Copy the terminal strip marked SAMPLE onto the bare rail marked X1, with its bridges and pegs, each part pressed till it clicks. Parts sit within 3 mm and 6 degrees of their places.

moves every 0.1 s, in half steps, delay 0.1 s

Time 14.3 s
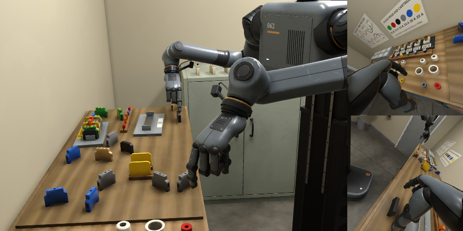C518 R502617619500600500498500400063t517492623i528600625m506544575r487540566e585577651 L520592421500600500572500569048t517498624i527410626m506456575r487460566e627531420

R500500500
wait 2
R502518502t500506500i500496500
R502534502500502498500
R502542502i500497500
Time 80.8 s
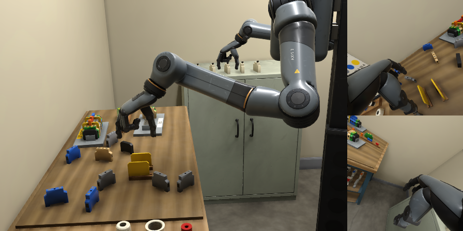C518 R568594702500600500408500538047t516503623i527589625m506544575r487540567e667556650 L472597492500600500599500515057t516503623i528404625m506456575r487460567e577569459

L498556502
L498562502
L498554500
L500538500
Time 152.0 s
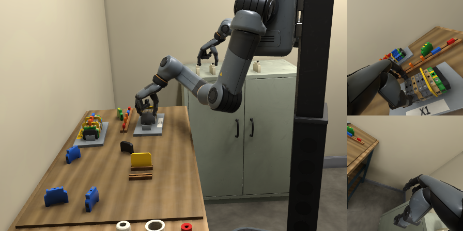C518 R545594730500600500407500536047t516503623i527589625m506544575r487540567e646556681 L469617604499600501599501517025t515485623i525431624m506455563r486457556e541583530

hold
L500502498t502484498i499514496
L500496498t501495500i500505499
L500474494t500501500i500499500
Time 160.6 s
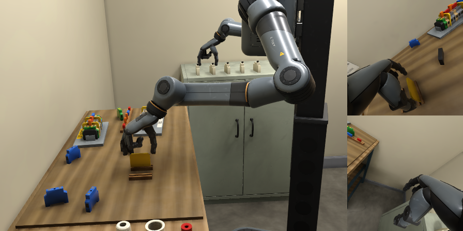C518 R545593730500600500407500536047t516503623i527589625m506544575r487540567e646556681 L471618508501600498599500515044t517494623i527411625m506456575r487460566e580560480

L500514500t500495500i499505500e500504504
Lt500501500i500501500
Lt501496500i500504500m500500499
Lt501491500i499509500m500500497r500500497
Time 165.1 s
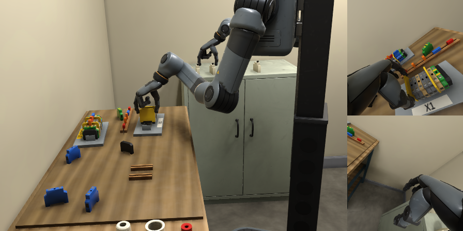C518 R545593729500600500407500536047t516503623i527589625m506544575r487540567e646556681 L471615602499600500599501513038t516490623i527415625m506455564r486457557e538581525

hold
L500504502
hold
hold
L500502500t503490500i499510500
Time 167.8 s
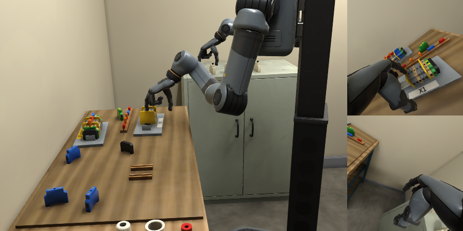C518 R546593729500600500407499536047t516503623i527589625m506544575r487540567e646556681 L483612602496600501599504513052t517499623i528404624m506456575r487460566e544583523

Li499507501
Li499509502
Li499509502
Lt500499500i499509501
L500516498t500495500
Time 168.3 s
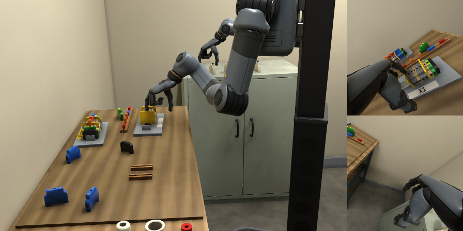C518 R546593729500600500407500536047t516503623i527589625m506544575r487540567e646556681 L483612602494600501599506513052t517499623i528404624m506456575r487460566e544583522

L498502496t500491501i499513501m500500498r500500498
L486484486498494490500t500486500i498518501m500500497r500500497e488496504
L474468470498486492500t500503500i500505501m500500501r500500501
L453468449500478496500
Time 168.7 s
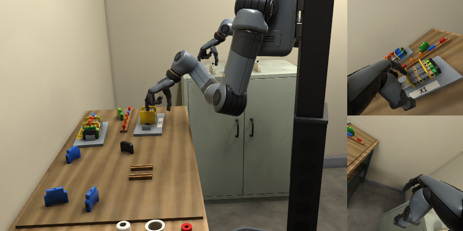C518 R545594730500600500407500536047t516503623i527589625m506544575r487540567e646556681 L481610600498600500599502516035t517489624i527418625m506456572r487460564e543582522

L437480433500470498500i501492500
L425490425500466498500
L423494423500464500500e478492496
L423498423498464500500
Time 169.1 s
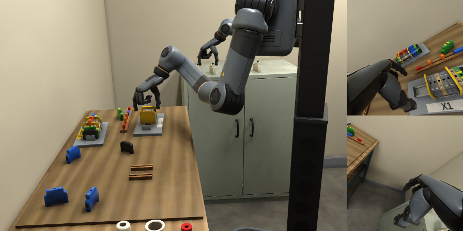C518 R545593730500600500407500536047t516503623i527589625m506544575r487540567e646556681 L468606586500600500593500537047t517497624i527410625m506456575r487460567e540581522

L423498421498466500500
L425498423500466500500
L425500423500464502500
L425502423498464502500e462484504
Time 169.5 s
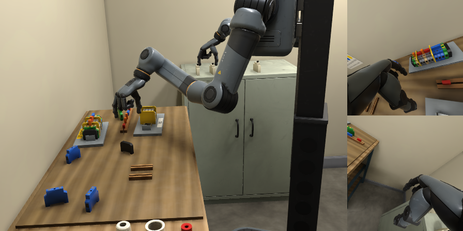C518 R545593730500600500407500536047t516503623i527589625m506544575r487540567e646556681 L451606569500600500580500560048t517498624i527410625m506456575r487460567e534579523

L423502423498466500500e458480502
L423502423500466500500e456478506
L425506423500466502500e456476510
L425506423500466502500e452472513
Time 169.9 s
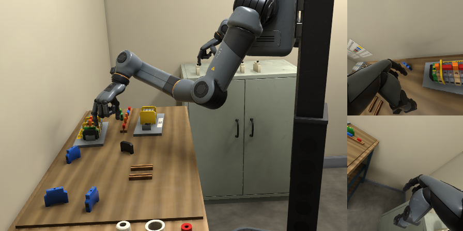C518 R545593730500600500407500536047t516503623i527589625m506544575r487540567e646556681 L435607553501600500562500579048t517498624i527410625m506456575r487460567e524574524

L425508423500466502500e448466515
L427512427500466500500e444460519
L431516431500468500500
L447520445500476502500
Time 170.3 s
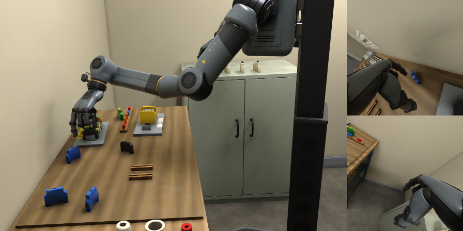C518 R545593730500600500407500536047t516503623i527589625m506544575r487540567e646556681 L419609537501600500540499592048t517498624i527410625m506456575r487460567e512566528

L466522464498484502500
L486514482498492502500
L496504496
hold
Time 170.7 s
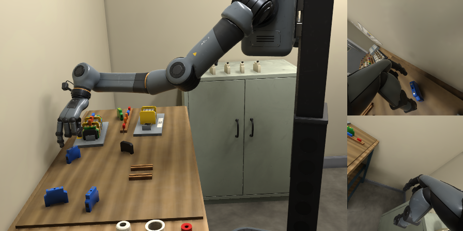C518 R545593730500600500407500536047t516503623i527589625m506544575r487540567e646556681 L413613531500600500530500595048t517498624i527410625m506456575r487460567e509562531

hold
hold
hold
L500518498500498500500t500496500i500503500
L502534498502496500500
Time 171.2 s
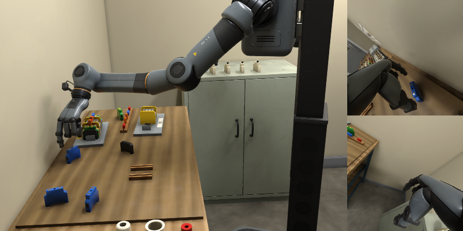C518 R545593730500600500407500536047t516503623i527589625m506544575r487540567e646556681 L413613531500600500530500595048t517498624i527410625m506456575r487460567e509562531

L502538498t500496500
L500530500t500496500i500503500
L500518500t500496500i500503500
Li500503500
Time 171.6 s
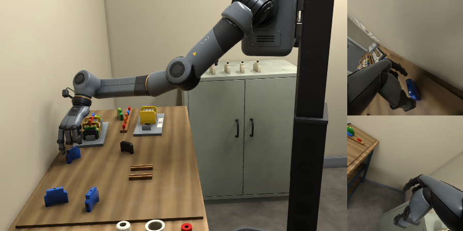C518 R545593730500600500407500536047t516503623i527589625m506544575r487540567e646556681 L413620531500600501529499596041t517493624i527414625m506456575r487460567e508562533

Lt500497500i500503500
Li500503500
Lt500498500i500504500
Lt500497500i500504500
Li500504500
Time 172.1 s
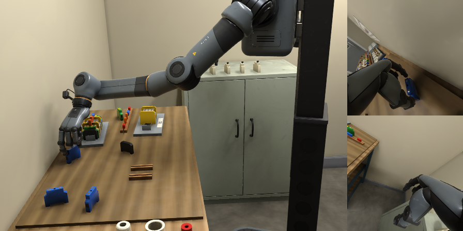C518 R545593730500600500407500536047t516503623i527589625m506544575r487540567e646556681 L413620531500600501529499596035t517489624i527419625m506456575r487460567e508562533

Lt500497500i500505500
Lt500497500i500505500
Lt500497500i500506500
Lt500496500i500506500
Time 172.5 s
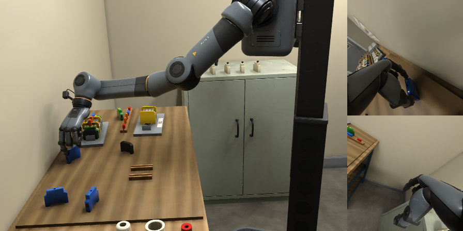C518 R545593730500600500407500536047t516503623i527589625m506544575r487540567e646556681 L413620531500600501529499596029t517486624i526424625m506456575r487460567e508562533

Lt500496500i500507500
Lt499500500i500503499
Lt500493499i499509498m500500499r500500499
Lt501484498i499515496m500500497r500500497
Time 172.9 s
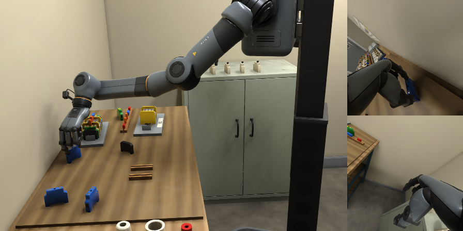C518 R545593730500600500407500536047t516503623i527589625m506544575r487540567e646556681 L413620531500600501529499596026t516485624i526428625m506456575r487460567e508562533

Lt502478496i498519494
L500496500m500500497r500500497
L500476500t504478496i498520494m500500497r500500497
L504452506500504500500m500500497r500500497
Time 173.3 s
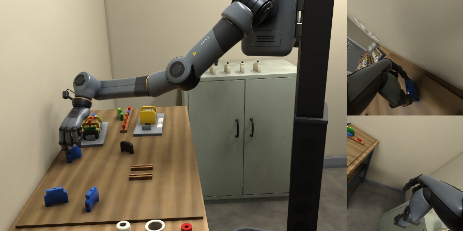C518 R545593730500600500407500536047t516503623i527589625m506544575r487540567e646556681 L413620531500600501529499596023t514483623i526430625m506456572r487460563e509563532

L522434524500512502500m500500497r500500497
L540428544500522500500
L555436563500530500500m500500497r500500497e538532474
L563450577498534500500e540530478
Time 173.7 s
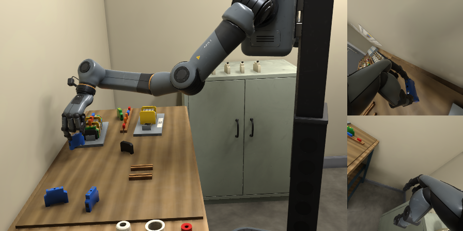C518 R545593729500600500407500536047t516503623i527589625m506544575r487540567e646556681 L419606537499600501540499592024t515483624i526430625m506456568r487460560e515568527

L569464583498538498500
L571474585500540498500t505478496m500500497r500499498
L571480585500540498500
L571484585500540498500
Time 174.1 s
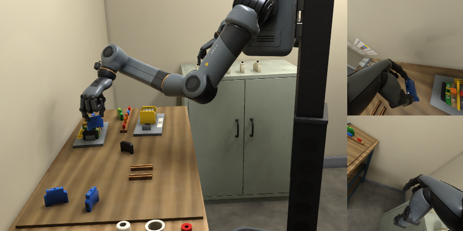C518 R545593730500600500407500536047t516503623i527589625m506544575r487540567e646556681 L433599554499600500563500577024t515483624i526430625m506456565r487459557e524574525

L571486585500538498500m500499499r500498499e528516496
L571490585500538498500e524514496
L571494585500540498500e524512498
L569496583500540498500e522512502
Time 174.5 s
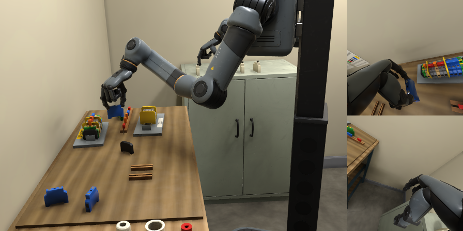C518 R545593730500600500407500536047t516503623i527589625m506544575r487540567e646556681 L448596572500600500583501556024t516483624i526430625m506455564r486457556e530577524

L569498583502538500500e520510504
L569502583502538500500e516508506
L567506579500538498500e512506508
L559512571500534498500e510506508
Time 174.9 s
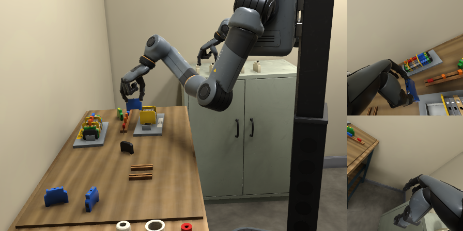C518 R545593730500600500407500536047t516503623i527589625m506544575r487540567e646556681 L463596590499600500595501530024t516483624i526430625m506455564r486457556e533579525

L539524548500522500500
L520532522502510500500t505478495
L506522506502504498500
L500508500
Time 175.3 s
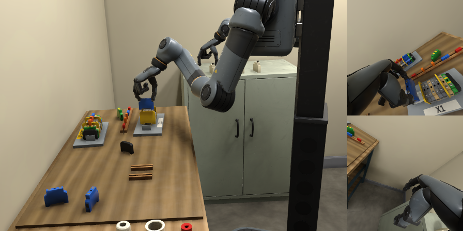C518 R545593730500600500407500536047t516503623i527589625m506544575r487540567e646556681 L471601598500600500599500516024t516483624i526430625m506455564r486457556e535580525

hold
hold
hold
L498520502502498502500
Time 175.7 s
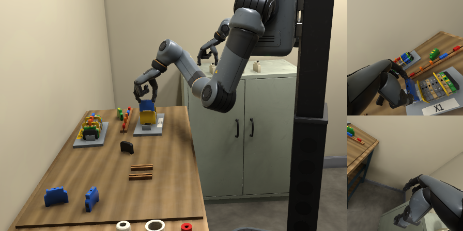C518 R545593730500600500407500536047t516503623i527589625m506544575r487540567e646556681 L470601598500600500599500516024t517483623i526429625m506455564r486457556e535580525

L496540502504498502500
L498552502
L500552502
L500544506
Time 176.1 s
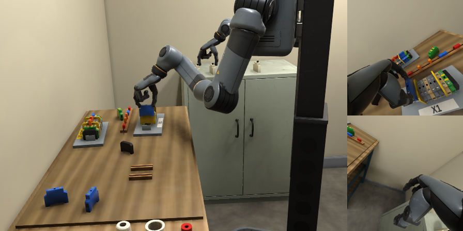C518 R545593729500600500407500536047t516503623i527589625m506544575r487540567e646556681 L470610599499600502599500517024t517483623i526429625m506455564r486457556e538581524

L500532506
L500526504
L502526504t506479496i498521494e500500496
L502526504
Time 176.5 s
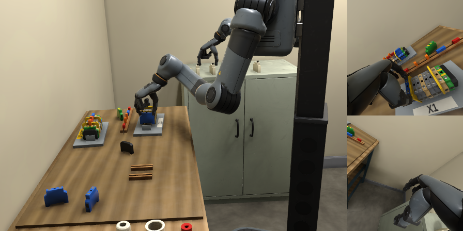C518 R545593729500600500407500536047t516503623i527589625m506544575r487540567e646556681 L470616600499600502599500517024t515483623i526429625m506455564r486457556e539581524

L502530504
L502538504t508479496
L502544504t504480497
L502544504
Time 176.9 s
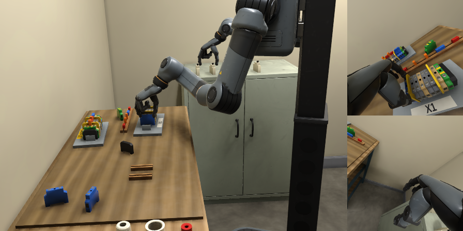C518 R546593729499600501407499535047t516503623i527589625m506544575r487540567e646556681 L470618600498600503599502517024t514483623i526430625m506455564r486457556e539581524

L504540502
L502522502
R494502504 L500504500
L500502500
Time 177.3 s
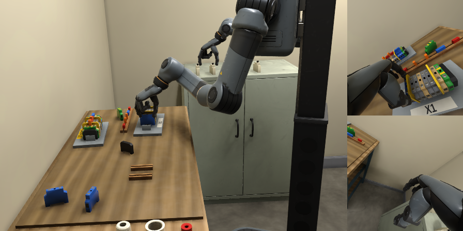C518 R546593729500600500407500536047t516503623i527589625m506544575r487540567e646556681 L470618600498600502598502517024t513483623i526430625m506455564r486457556e539582524

R498500500
L502502500
hold
R498500502 Lt504484498i499515496
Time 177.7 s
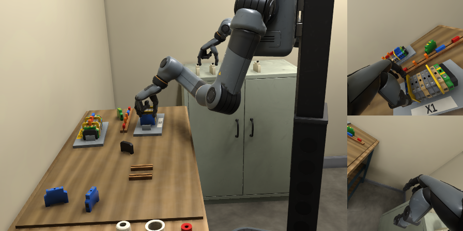C518 R546593729500600500407500536047t516503623i527589625m506544575r487540567e646556681 L470617600499600502599501517024t513483623i526430625m506455564r486457556e539582524

Lt501495500i499505499
L500496500t500501500i500499500
L500472496t500501500i500499500
L494450486500498500500t500502500i500498500
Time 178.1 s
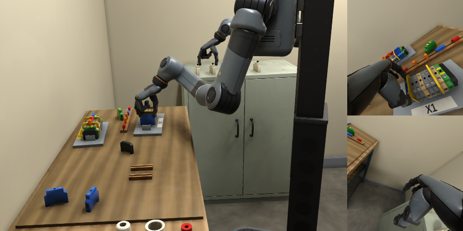C518 R545593730500600500407500536047t516503623i527589625m506544575r487540567e646556681 L470617600499600502599501517026t513485623i526429625m506455564r486457556e539581524

L483448452500496500500t500502500i500498500e492490472
L471464418498494500500t502506500i501491500m500501505r500502504e499488448
L463478398498494500500t503511500i501486500m500502507r500503506e507486438
L459486394500494500500t503512500i501484500m500501509r500502508e513486438
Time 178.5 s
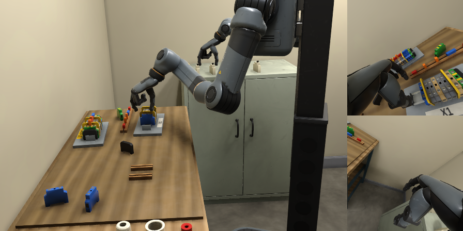C518 R545593730500600500407500536047t516503623i527589625m506544575r487540567e646556681 L465607588499600501598501520032t514489623i526423625m506456566r487458558e539579515

L459490396500492500500t502507500e515484442
L461492398498492500500m500499504r500500504e515482446
L463494398498492500500r500500503e515480448
L463494396500494500500e515480450
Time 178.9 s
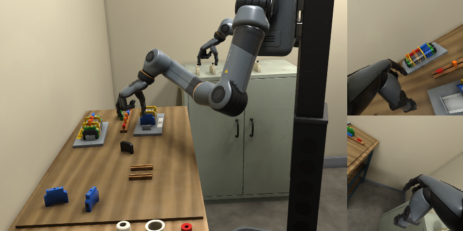C518 R545593730500600500407500536047t516503623i527589625m506544575r487540567e646556681 L457605565499600501597501525048t516498624i527410625m506456574r487460565e542575503

L461496396500494500500m500500501e515480454
L461498396498492500500e510478458
L461500396498492500500
L461500396500494500500
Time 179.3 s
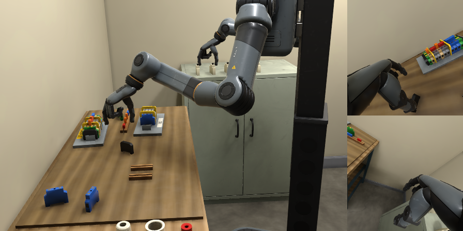C518 R545593729500600500407500536047t516503623i527589625m506544575r487540567e646556681 L449604543499600501595500530048t516498623i528410625m506456575r487460567e544571494

L461500396500494500500
L461500396498492500500
L461502396498492500500
L461502396498492502500e496476476
